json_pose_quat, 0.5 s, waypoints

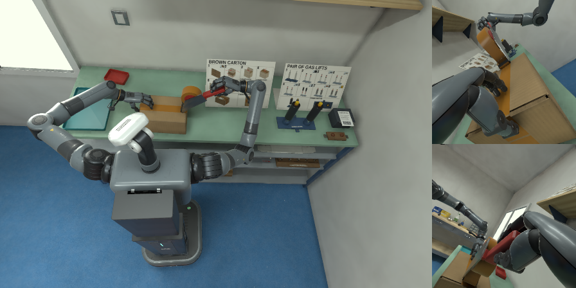R 518 -267 1123, -1 80 -60, 14 60 79, 16, tips 17 28 124, 25 60 125, 6 62 125, -13 50 119. L 547 120 945, 3 -37 -93, -10 92 -37, 65, tips 16 -4 124, 27 -86 125, 6 -87 124, -16 -86 121. Base. Camera -320 -156 2044, 49 -10 -86, -5 -100 8
{"right": {"position": [0.518, -0.267, 1.123], "rotation": [0.035, -0.061, -0.893, -0.445], "gripper": 0.016, "thumb": [0.017, 0.028, 0.124], "index": [0.025, 0.060, 0.125], "middle": [0.006, 0.062, 0.125], "ring": [-0.013, 0.050, 0.119]}, "left": {"position": [0.547, 0.120, 0.945], "rotation": [0.007, -0.054, 0.981, -0.187], "gripper": 0.065, "thumb": [0.016, -0.004, 0.124], "index": [0.027, -0.086, 0.125], "middle": [0.006, -0.087, 0.124], "ring": [-0.016, -0.086, 0.121]}, "base": [0.000, 0.000, 0.000]}

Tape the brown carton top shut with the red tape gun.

{"right": {"position": [0.517, -0.299, 1.095], "rotation": [0.029, -0.054, -0.800, -0.596], "gripper": 0.001, "thumb": [0.022, 0.060, 0.111], "index": [0.023, 0.033, 0.113], "middle": [0.006, 0.052, 0.120], "ring": [-0.013, 0.049, 0.119]}, "left": {"position": [0.546, 0.118, 0.940], "rotation": [0.003, -0.054, 0.981, -0.185], "gripper": 0.049, "thumb": [0.017, -0.012, 0.123], "index": [0.027, -0.085, 0.125], "middle": [0.006, -0.087, 0.125]}, "base": [0.000, 0.000, -0.001]}
